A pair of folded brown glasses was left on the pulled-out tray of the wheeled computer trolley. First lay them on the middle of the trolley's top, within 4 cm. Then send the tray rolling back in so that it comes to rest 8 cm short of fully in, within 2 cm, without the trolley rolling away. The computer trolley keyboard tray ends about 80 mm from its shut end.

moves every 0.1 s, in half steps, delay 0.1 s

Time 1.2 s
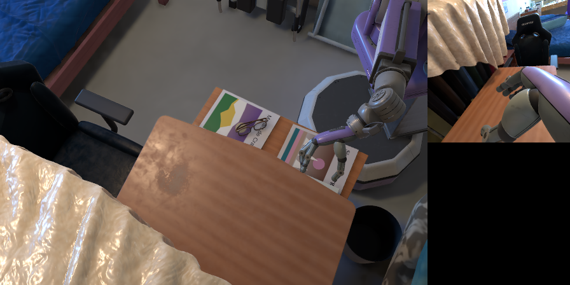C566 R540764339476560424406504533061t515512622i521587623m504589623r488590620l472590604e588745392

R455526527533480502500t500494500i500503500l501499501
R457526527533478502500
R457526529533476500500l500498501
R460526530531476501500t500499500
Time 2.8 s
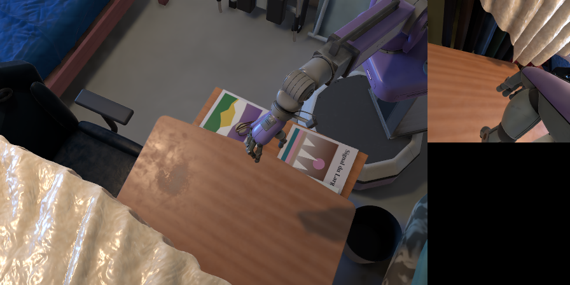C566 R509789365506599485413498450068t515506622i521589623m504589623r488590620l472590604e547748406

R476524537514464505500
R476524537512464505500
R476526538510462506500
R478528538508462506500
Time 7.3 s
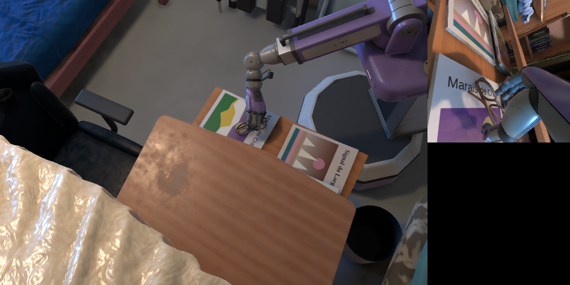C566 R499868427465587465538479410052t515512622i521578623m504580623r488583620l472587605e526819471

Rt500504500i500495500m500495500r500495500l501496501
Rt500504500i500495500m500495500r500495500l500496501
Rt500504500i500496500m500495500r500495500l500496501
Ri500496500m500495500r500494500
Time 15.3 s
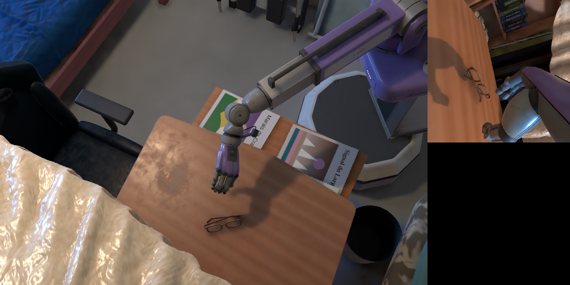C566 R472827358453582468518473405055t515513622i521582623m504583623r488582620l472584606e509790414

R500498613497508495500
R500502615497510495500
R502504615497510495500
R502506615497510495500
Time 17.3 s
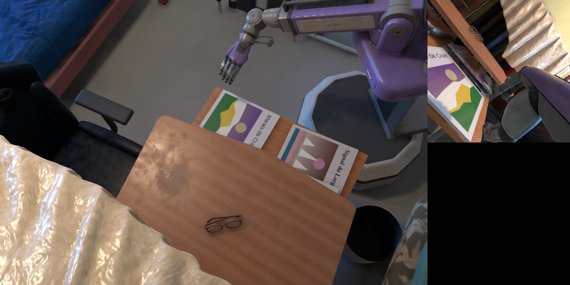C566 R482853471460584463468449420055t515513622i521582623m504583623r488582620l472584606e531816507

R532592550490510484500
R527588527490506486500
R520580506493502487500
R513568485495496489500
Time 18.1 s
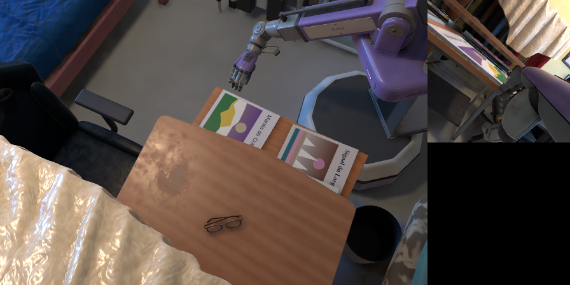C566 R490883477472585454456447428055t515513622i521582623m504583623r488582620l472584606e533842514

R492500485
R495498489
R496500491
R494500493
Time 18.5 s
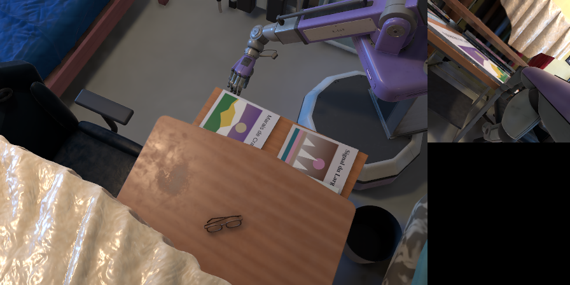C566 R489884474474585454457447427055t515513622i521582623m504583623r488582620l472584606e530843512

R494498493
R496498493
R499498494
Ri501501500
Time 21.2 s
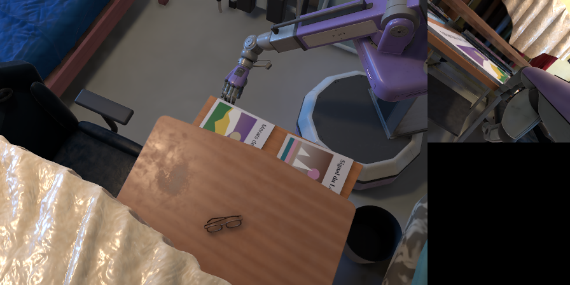C566 R481884460474585454457447427052t515513622i521579623m504580623r488582620l472584606e525843502

R502500501i500505499m500503500
R510498518i500501500m500501500
R506498509
hold
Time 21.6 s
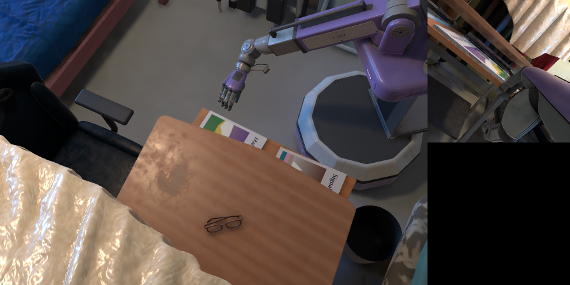C566 R479884458474585454457447427055t515513622i521583623m504583623r488582620l472584606e522843499

Rm500499500
hold
R500498502
R507496511
R514490523
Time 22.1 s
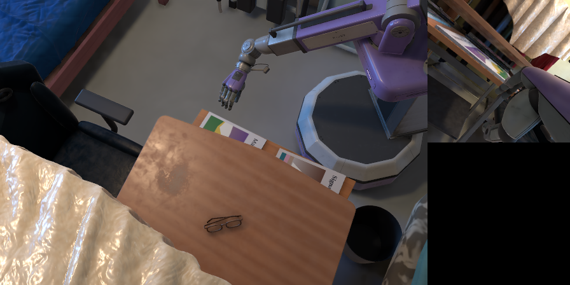C566 R480884458474585454457447427055t515513622i521583623m504582623r488582620l472584606e522843499

R518470533
R520452534
R517446527
R510448518
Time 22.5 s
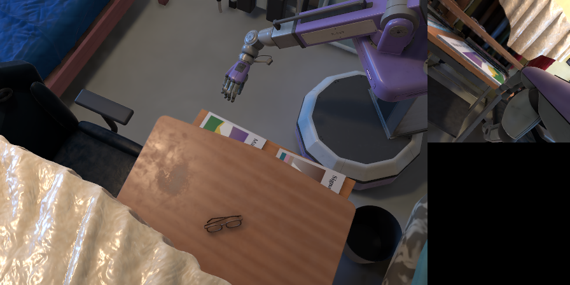C566 R483877464473585454457447427055t515513622i521583623m504582623r488582620l472584606e526838504

R505458511
R503472505
R502484501
hold
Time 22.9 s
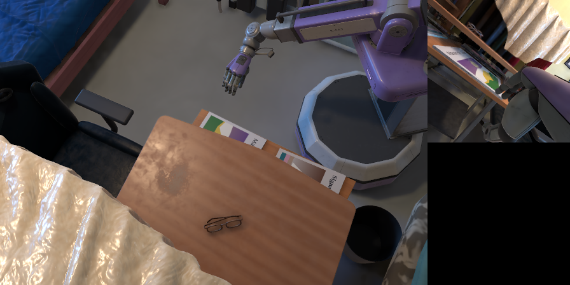C566 R485869467474585454457447427055t515513622i521583623m504582623r488582620l472584606e528830506

hold
hold
hold
hold
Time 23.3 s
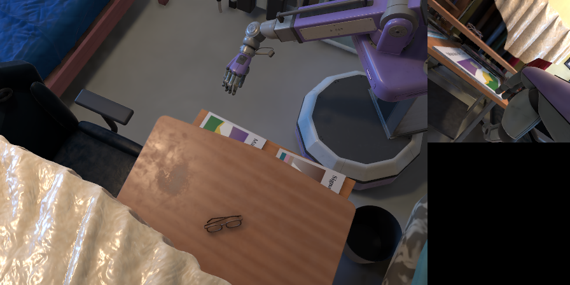C566 R485869466474585454457447427055t515513622i521583623m504582623r488582620l472584606e528830506

hold
hold
hold
hold
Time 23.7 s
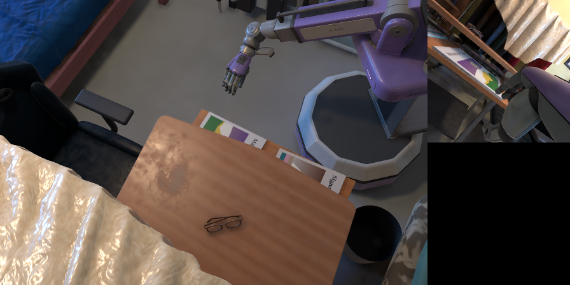C566 R485869466474585454457447427055t515513622i521583623m504582623r488582620l472584606e528830506

done
